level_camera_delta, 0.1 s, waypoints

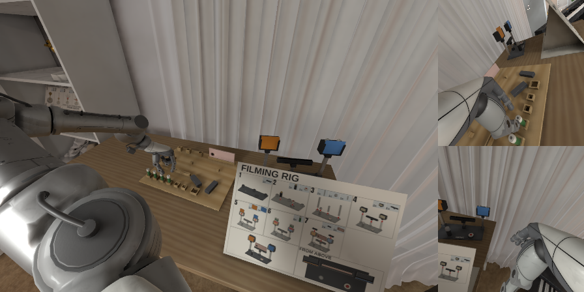R 532 266 207, -26 95 13, 56 4 83, 104, tips 9 -10 133, 25 112 135, 7 113 135, -11 113 131. L -232 501 563, 4 99 -12, -93 0 -38, 12, tips 15 -30 134, 16 -70 136, 7 -47 81, -11 -43 71. Base. Head 46 33. Camera 586, 0 55 84, 100 0 0

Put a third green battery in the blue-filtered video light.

R500500500 L500503500501500500501t500500500i499499500m500500500r500500500 B500500500 E498500
